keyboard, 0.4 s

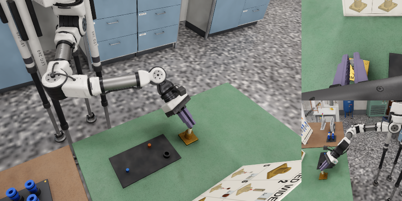R 169 609 537, 61 63 -49, -62 0 -78, 9. Camera 1496, 2 68 74, 100 -3 0

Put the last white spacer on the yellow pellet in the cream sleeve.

> f6 x9
